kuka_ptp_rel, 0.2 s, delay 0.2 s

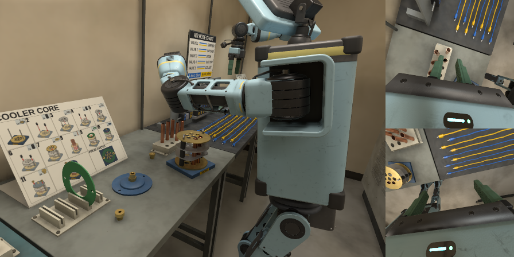R joints 4 128 21 114 129 -85 31, 339 -369 406, 0 0 -100, 0 -100 0, 110. L joints 88 -5 -60 61 76 -84 -25, 523 -139 266, 4 -48 -88, -100 -8 0, 30. Torso joints 508. Base. Camera -27 836 493, 41 -85 -32, -89 -46 9

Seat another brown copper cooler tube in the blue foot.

R: PTP_REL {A1 0.05, A2 -0.05, A3 -0.04, A4 0.03, A5 -0.02, A6 -0.02, A7 -0.01}
L: PTP_REL {A1 -3.88, A2 0.66, A3 -1.30, A4 -0.09, A5 -2.09, A6 3.21, A7 -1.53}
